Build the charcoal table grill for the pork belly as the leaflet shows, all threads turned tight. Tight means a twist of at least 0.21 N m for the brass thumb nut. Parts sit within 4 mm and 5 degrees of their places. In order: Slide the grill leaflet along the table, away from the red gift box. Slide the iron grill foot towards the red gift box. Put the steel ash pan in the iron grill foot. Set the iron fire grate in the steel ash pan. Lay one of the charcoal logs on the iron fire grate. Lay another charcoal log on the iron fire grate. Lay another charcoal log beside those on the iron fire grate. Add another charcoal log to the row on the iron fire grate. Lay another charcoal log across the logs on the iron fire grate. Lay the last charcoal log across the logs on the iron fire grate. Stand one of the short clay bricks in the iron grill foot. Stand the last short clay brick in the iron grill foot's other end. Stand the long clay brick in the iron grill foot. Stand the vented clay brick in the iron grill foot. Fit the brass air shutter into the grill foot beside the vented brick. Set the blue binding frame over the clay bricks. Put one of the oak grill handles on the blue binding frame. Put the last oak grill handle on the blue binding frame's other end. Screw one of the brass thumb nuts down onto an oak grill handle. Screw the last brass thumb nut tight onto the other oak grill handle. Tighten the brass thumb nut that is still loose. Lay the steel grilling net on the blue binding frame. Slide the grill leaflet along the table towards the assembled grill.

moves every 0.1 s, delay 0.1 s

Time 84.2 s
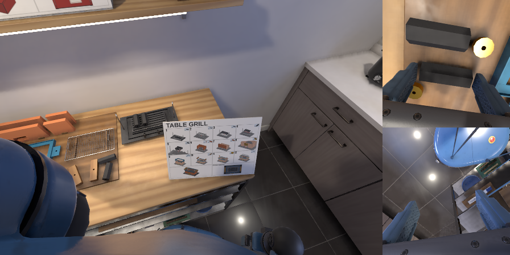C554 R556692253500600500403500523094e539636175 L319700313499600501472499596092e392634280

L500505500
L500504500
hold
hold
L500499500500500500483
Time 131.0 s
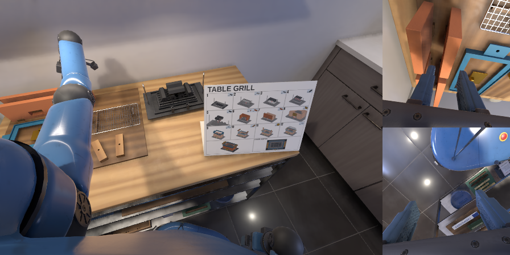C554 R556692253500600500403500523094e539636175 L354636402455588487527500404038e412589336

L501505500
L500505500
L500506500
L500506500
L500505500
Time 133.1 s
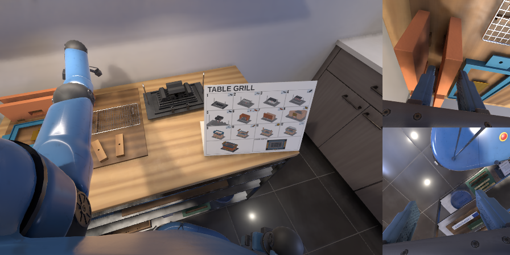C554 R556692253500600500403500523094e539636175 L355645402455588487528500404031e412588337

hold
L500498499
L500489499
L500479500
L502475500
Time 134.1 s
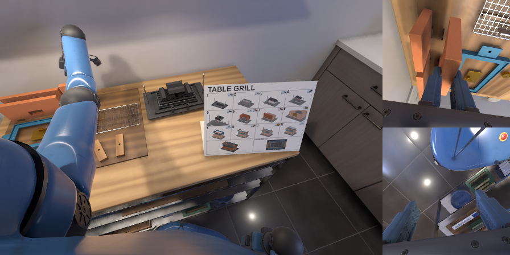C554 R556692253500600500403500523094e539636175 L364628402455588487528500404019e419595337

L544476503501509501500
L537480506502518502500
L533482508502523502500
L532481510502525502500
L534480510502525503500
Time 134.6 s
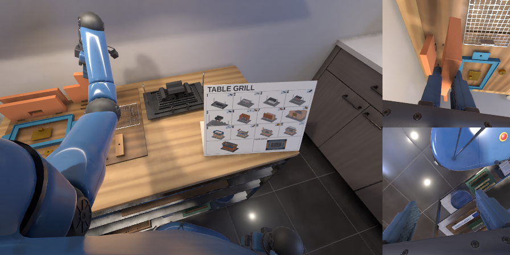C554 R556692253500600500403500523094e539636175 L386616405451587503500504400019e430605335

L536480509502525503500
L537479509502525503500
L538478509502525503500
L539478508502525503500
L540479508502525503500
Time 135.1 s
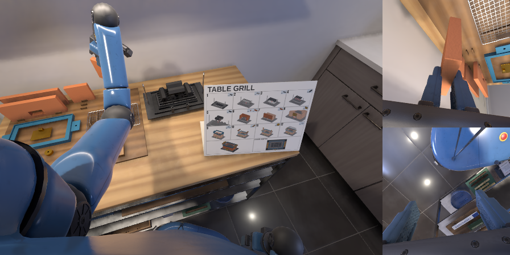C554 R556692253500600500403500523094e539636175 L406605411455584530453506412019e439610334

L542481507502526503500
L545483506502526503500
L546490504501525502500
L545498502500524502500
L541510499498522501500
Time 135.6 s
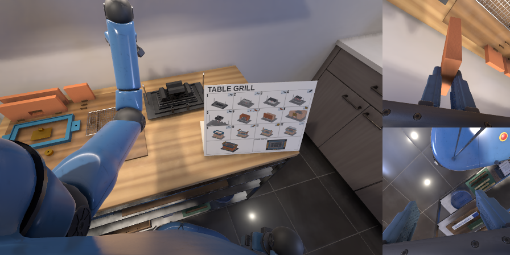C554 R556692253500600500403500523094e539636175 L430597414471581551417505445019e448612333

L536520495496520500500
L528533490494515500500
L522543487493510499500
L514544487493505499500
L507540488493501499500
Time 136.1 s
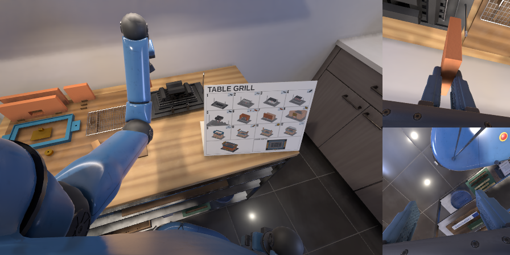C554 R556692253500600500403500523094e539636175 L447614410486586549404501471019e451623325

L503538492
L501537497
L500531499
L500522499
L500511499
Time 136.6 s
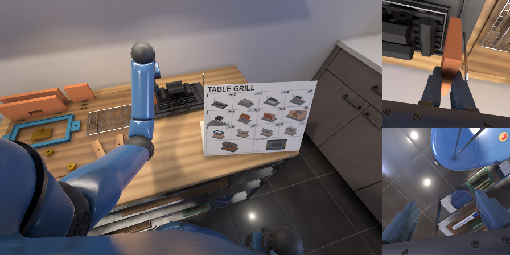C554 R556692253500600500403500523094e539636175 L448634407486588545404500471019e451631317

L500503499
hold
L500499500
hold
L500502500499500500500
L500505500
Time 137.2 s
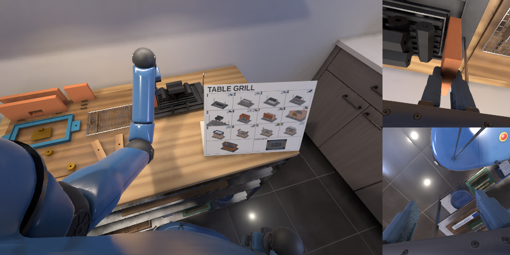C554 R556692253500600500403500523094e539636175 L448636407486588545404500471019e451632317

L500505499
L500504499
hold
hold
hold
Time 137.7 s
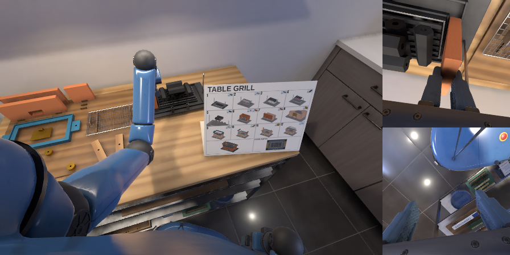C554 R556692253500600500403500523094e539636175 L448638407486589544404500471019e451633316

hold
L500500500
L500501500
L500503499
L500504499
L500504500
L500504500
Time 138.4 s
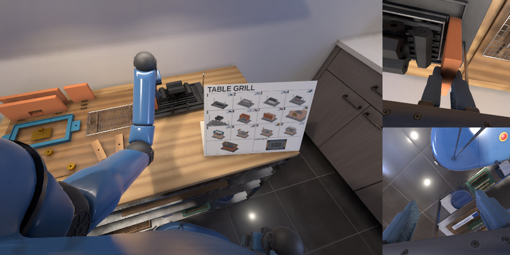C554 R556692253500600500403500523094e539636175 L448640407486589544404500471019e451633315

L500505499
L500505499
hold
hold
L501501500
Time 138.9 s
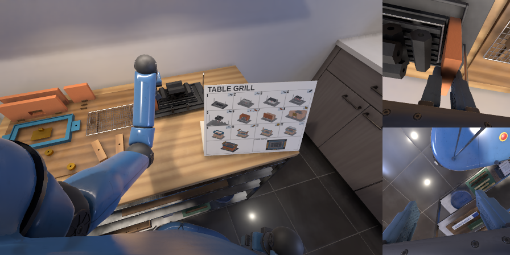C554 R556692253500600500403500523094e539636175 L448642407486588545404500471019e451634314

hold
L500502500499500500510
L500501500499500500508
hold
hold
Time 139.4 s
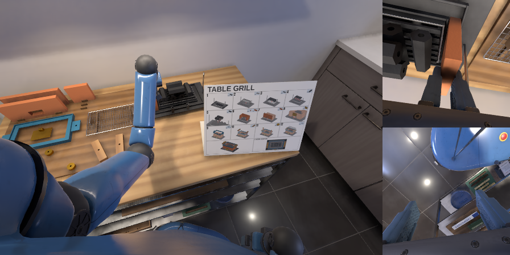C554 R556692253500600500403500523094e539637175 L448642407486588545404499471028e451634314

L500499500
L500490500
L500478500500499499500
L499465500500495498500
L497457501499490498511
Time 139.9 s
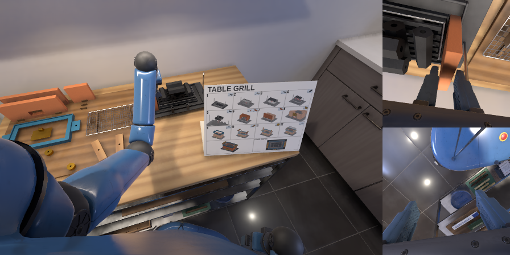C554 R556692253500600500403500523094e539636175 L448636407486589544405500469027e451630318

L494457504501488497500
L491461508504489497500
L484462512506488497500
L476462514506486497500
L468470512505486496500
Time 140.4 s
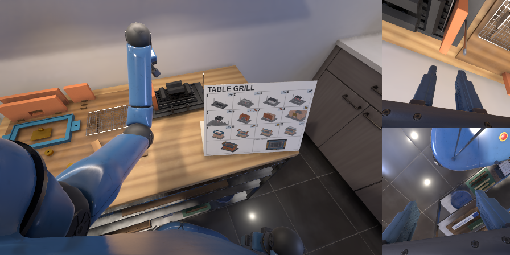C554 R556692253500600500403500523094e539636175 L442614411481587546414508449038e450618329

L461480508504485495500
L452493504501483495500
L446504499499481494500
L445514495497479492500
L447520492496478492500
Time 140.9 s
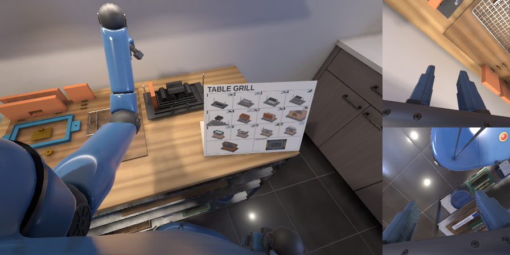C554 R556692253500600500403500523094e539636175 L417609414476588540437517424038e436612333

L453519493497480494500
L459515496499483495500
L456514501501483496500
L448516504503480496500
L443518505504478496500
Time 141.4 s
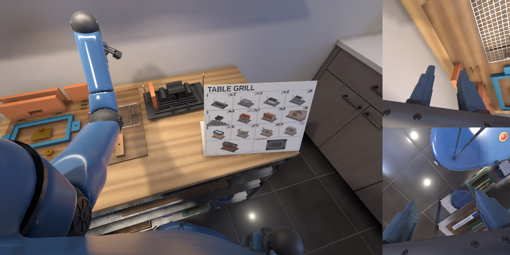C554 R556692253500600500403500523094e539636175 L391618412474592529471521407038e423609332

L441518505505477496500
L441519505506478497500
L444519505506479498500
L454518504505481498500
L464517503504485499500
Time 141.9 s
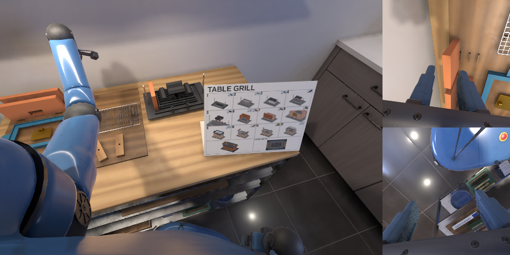C554 R556692253500600500403500523094e539636175 L360629415469592525513530405038e410599331

L477516502503490500500
L489515502502494500500
L497509501
hold
hold
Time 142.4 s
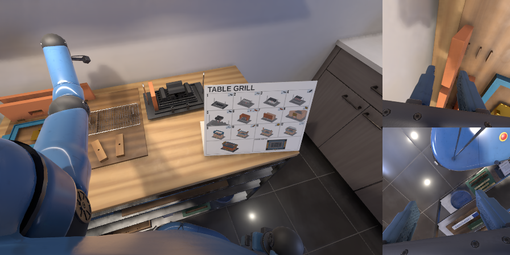C554 R556692253500600500403500523094e539636175 L351636415467591523526533409038e407596331

hold
hold
L500502501501500501500
L499504502
L499505501501500500500
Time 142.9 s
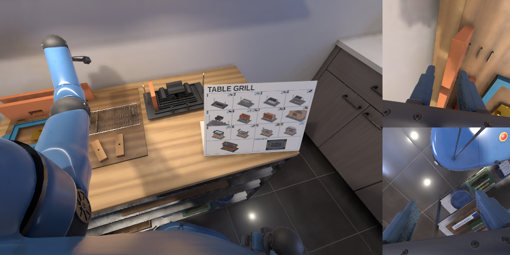C554 R556692253500600500403500523094e539636175 L351637416466591524526534410038e407597331

L500505500
L500505500
L500505500
L500505500
L500506500
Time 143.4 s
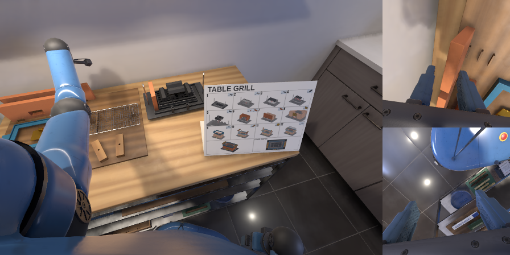C554 R556692253500600500403500523094e539636175 L351640416466591525526535410038e407598331

L500506500
L500506500
L500505500
L500505500
L500505499
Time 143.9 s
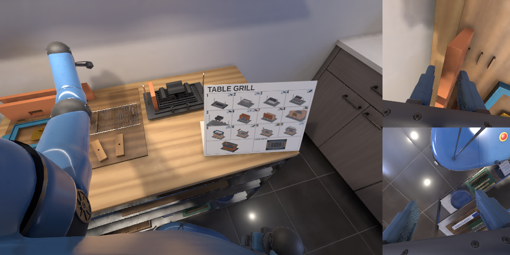C554 R556692253500600500403500523094e539636175 L351643416466591525526535410038e407598331

L500505499
hold
hold
hold
L501499499499500500491
L502500497498500500500
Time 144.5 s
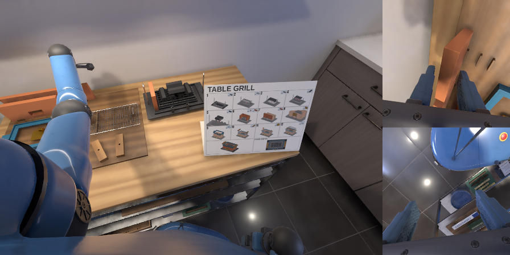C554 R556692253500600500403500523094e539636175 L351645416466591525526534410038e407599331

L502500495498500500500
L502500494497500499500
L501500494497500499500
L501500494497500499500
L501500495497500499500
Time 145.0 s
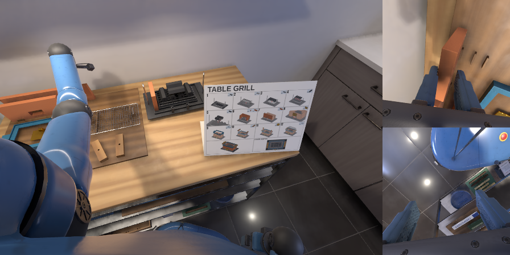C554 R556692253500600500403500523094e539636175 L352645413467592520526530408029e408599330

L501499496
L501499498499500500500
hold
hold
L500500500500500500481
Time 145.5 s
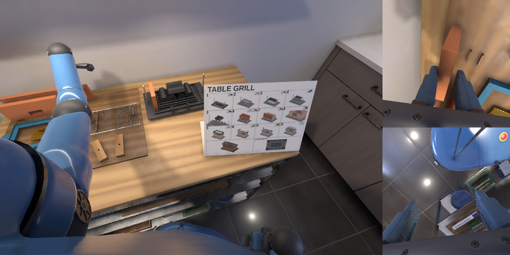C554 R556692253500600500403500523094e539636175 L352645412467593518526527407029e408599330

hold
hold
hold
hold
hold
hold
